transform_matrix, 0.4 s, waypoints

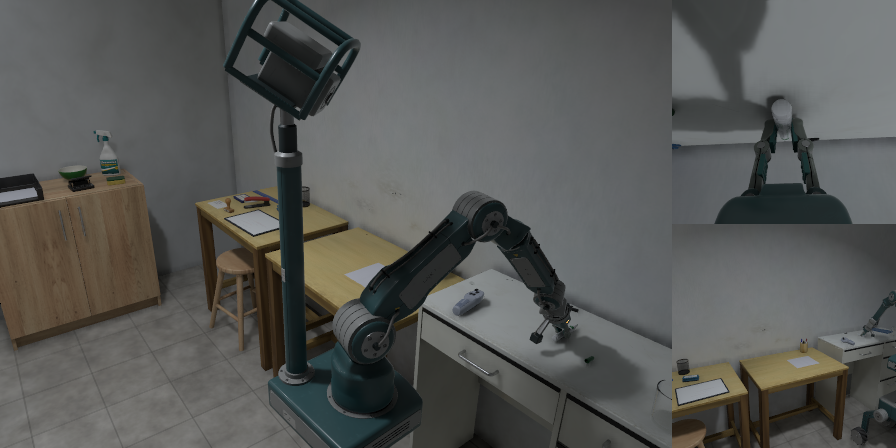R 648 -163 21, 57 -3 -82, 6 100 0, 14. Base. Camera -618 -689 842, 59 72 -37, 77 -63 0
matrix: -0.822 0.055 0.566 0.648 0.048 0.998 -0.028 -0.163 -0.567 0.004 -0.824 0.021; gripper: 0.014
base: 0.000 0.000 0.000

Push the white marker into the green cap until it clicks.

matrix: -0.822 0.060 0.566 0.598 0.052 0.998 -0.031 -0.192 -0.567 0.004 -0.824 0.048; gripper: 0.000
